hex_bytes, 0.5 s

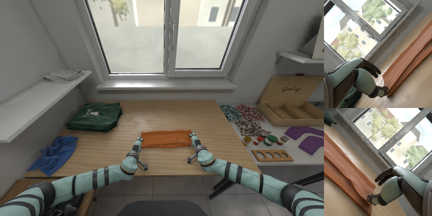R 193 635 405, -5 82 57, -8 -57 82, 37, tips 13 15 104, 18 64 105, 3 64 105. L -134 635 372, 4 82 57, -6 57 -82, 36, tips 13 -15 104, 17 -64 105, 3 -63 105. Base. Head 0 40. Camera 1533, 0 66 76, 100 0 0

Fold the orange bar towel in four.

8257F766E91184C79488E8008008008008008008008008007BE7EE6506F081D8068CE800800800800800800800800800800800800800800
